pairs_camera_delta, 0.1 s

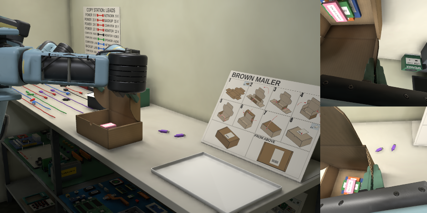R -93 -29 1333, 37 52 77, 84 16 -51, 2. L -248 -75 1506, 65 61 44, -37 -25 90, 2. Base. Camera 495, 1 -96 -26

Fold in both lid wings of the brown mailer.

R: position x=-5 y=+2 z=+4 rotation rx=-1.2 ry=+14.8 rz=+4.6 grip=-2 | L: position x=+4 y=+1 z=-5 rotation rx=+0.2 ry=-15.0 rz=-4.1 grip=-2 | base forward=+0 left=+0 turn_left=+0.0
